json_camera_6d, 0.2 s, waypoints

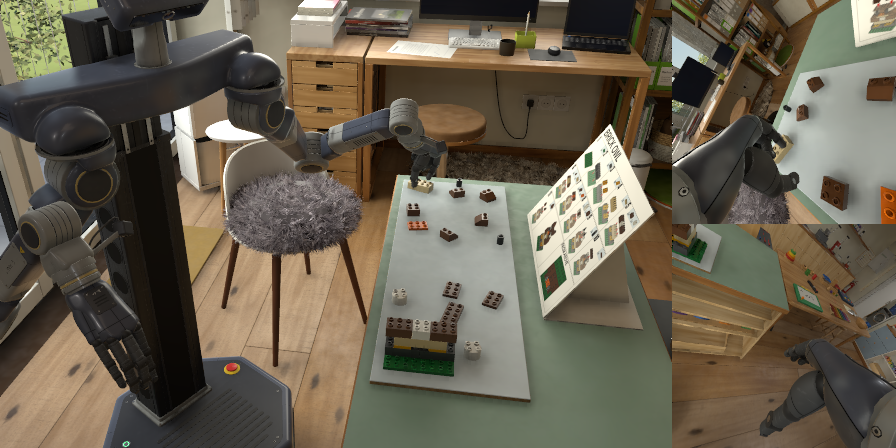R -330 214 1018, 0 86 52, 76 33 -55, 96, tips 15 -12 123, 21 106 124, 4 106 125, -13 107 122, -28 104 102. L 224 -117 1673, -12 78 61, -72 36 -60, 26, tips 15 -18 124, 15 -75 125, 6 -43 74, -10 -40 66, -21 -39 59. Base. Camera 1601, 0 -86 -51
{"right": {"position": [-0.330, 0.214, 1.018], "rotation": [0.644, -0.395, 0.655, 0.765, 0.331, -0.553], "gripper": 0.096, "thumb": [0.015, -0.012, 0.123], "index": [0.021, 0.106, 0.124], "middle": [0.004, 0.106, 0.125], "ring": [-0.013, 0.107, 0.122], "little": [-0.028, 0.104, 0.102]}, "left": {"position": [0.224, -0.117, 1.673], "rotation": [0.689, 0.508, -0.517, -0.716, 0.362, -0.597], "gripper": 0.026, "thumb": [0.015, -0.018, 0.124], "index": [0.015, -0.075, 0.125], "middle": [0.006, -0.043, 0.074], "ring": [-0.010, -0.040, 0.066], "little": [-0.021, -0.039, 0.059]}, "base": [0.000, 0.000, 0.000]}

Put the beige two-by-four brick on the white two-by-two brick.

{"right": {"position": [-0.330, 0.214, 1.019], "rotation": [0.650, -0.394, 0.650, 0.760, 0.333, -0.558], "gripper": 0.096, "thumb": [0.015, -0.012, 0.123], "index": [0.021, 0.106, 0.124], "middle": [0.004, 0.106, 0.125], "ring": [-0.013, 0.107, 0.122], "little": [-0.028, 0.104, 0.102]}, "left": {"position": [0.229, -0.144, 1.744], "rotation": [0.826, 0.436, -0.357, -0.541, 0.437, -0.719], "gripper": 0.027, "thumb": [0.015, -0.018, 0.124], "index": [0.015, -0.075, 0.125], "middle": [0.006, -0.044, 0.074], "ring": [-0.010, -0.040, 0.066], "little": [-0.021, -0.039, 0.059]}, "base": [0.000, 0.000, -0.001]}
